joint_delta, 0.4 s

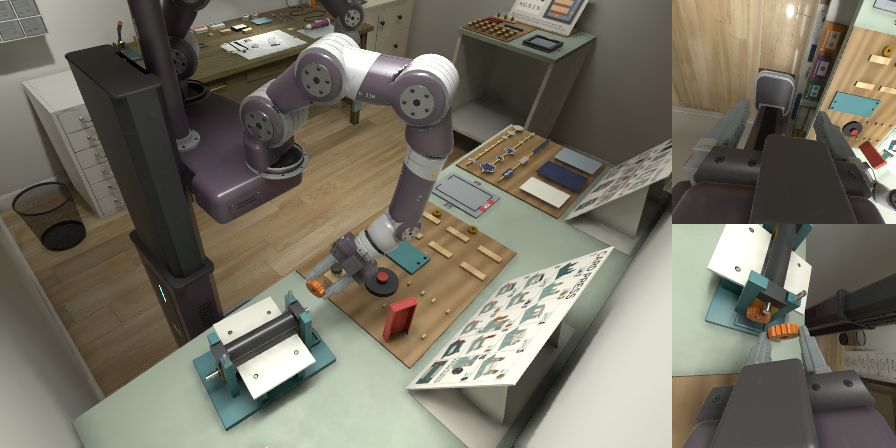R joints 69 46 31 108 -45 45 132, 12 -381 982, -67 35 -66, -19 78 60, 41. L joints -33 22 21 88 0 48 33, 412 -42 1148, 0 0 -100, 0 -100 0, 94. Torso joints 866. Base. Camera -368 -769 1679, 53 49 -69, 71 -70 5

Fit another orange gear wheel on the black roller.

R547493500462514545635490 B500500500
